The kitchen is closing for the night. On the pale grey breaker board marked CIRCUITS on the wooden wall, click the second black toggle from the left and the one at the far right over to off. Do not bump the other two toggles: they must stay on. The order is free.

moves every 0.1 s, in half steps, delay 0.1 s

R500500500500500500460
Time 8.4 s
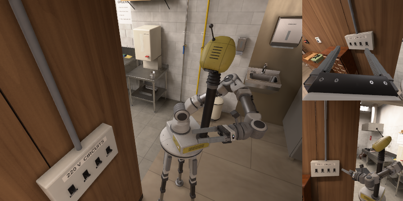C534 R543622373400507494497536593080e612608462

R505490502497498499460
R516476505494498496460
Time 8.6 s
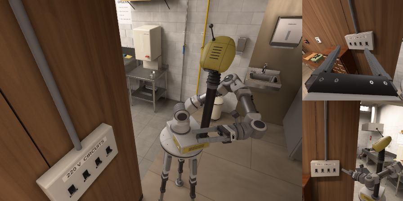C534 R543621373400507493496537593063e612607462

R533454513488496490460
R548432521484492486460
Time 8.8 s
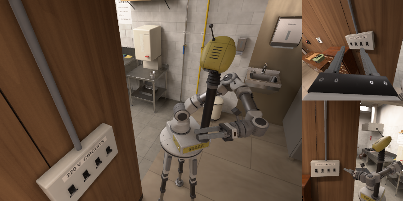C534 R545619374401508492496539592041e612607463

R558416527480490483466
R562408532478488482500
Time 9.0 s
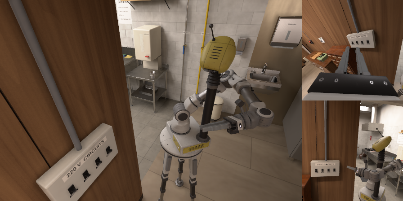C534 R552609377402515487495547588005e608602470

R562406532476488483500
R563404533477486485500
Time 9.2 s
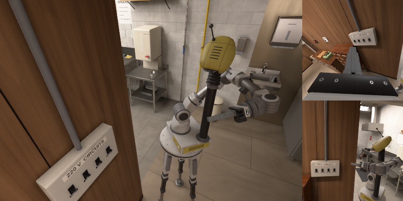C534 R558600380404520481495554584000e605599475

R563402533475486486500
R562402534476484487500
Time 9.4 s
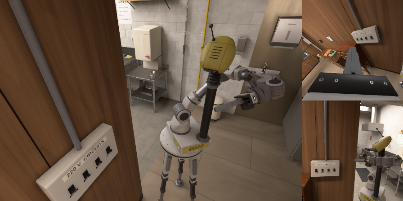C534 R563592383406523476494559580000e603598478

R558402536476484487500
R556402537475482490500
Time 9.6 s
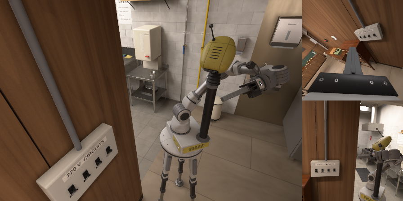C534 R569582386408525469492566575000e601596481

R553398539475480490500
R550396542475478490500
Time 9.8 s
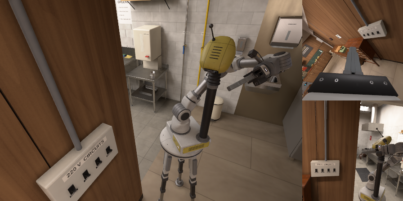C534 R576570391413525458490574566000e598594485

R544396543473478491500
R537394544473476491500
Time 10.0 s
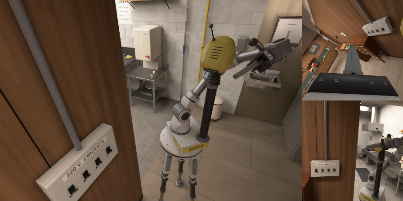C534 R580559396417525449488580559000e595593486

R529392546473474491500
R519392548475472490500
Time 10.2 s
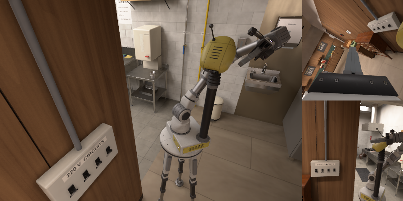C534 R583551399422523442486584552000e594592487

R503394547477470489500
R484398548479468488500
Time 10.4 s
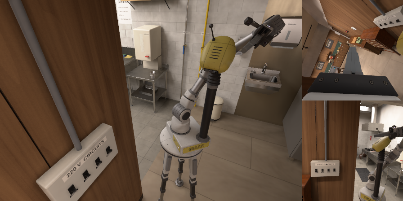C534 R585538405431520430485590541000e587589489

R456406546485470487500
R430424539494472487500
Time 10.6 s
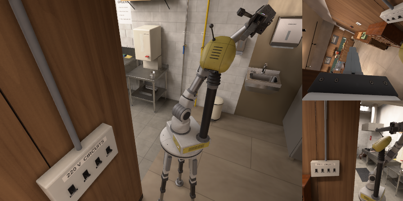C534 R581528410440519422485593534000e580586490

R409454523504480489500
R391482509511486490500
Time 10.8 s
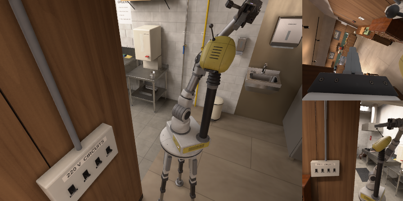C534 R572522413448522417486593533000e571583491

R384512499518494491500
R385536492523500493500
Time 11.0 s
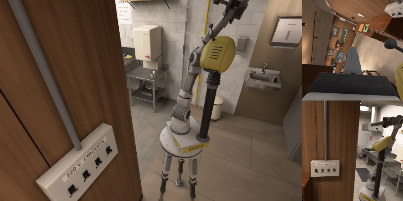C534 R561523413451528417488592538000e563581493

R390554490527504496500
R397564491528506497500
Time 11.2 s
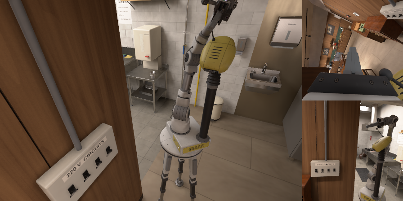C534 R549528412451536421490588546000e558580495

R400574491528508497500e456502524
R402582491528508497500e454502525
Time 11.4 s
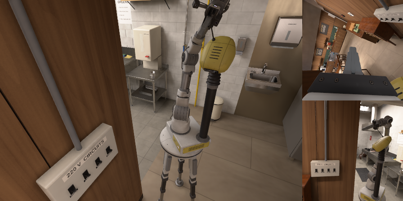C534 R542533411450542424491585553000e556581497

R407584488528506497500
R411586486527506500500
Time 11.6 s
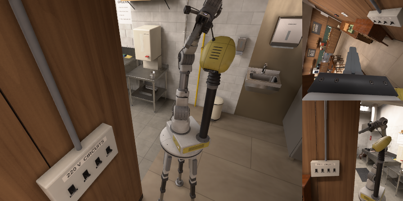C534 R529544409449551431493578563000e550581500

R415588486525506501500
R417590485524506499500
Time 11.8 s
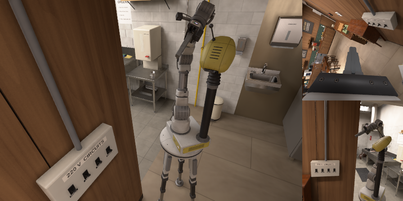C534 R521552408447557437494572569000e549582503

R420594483524506499500
R424596482524506499500
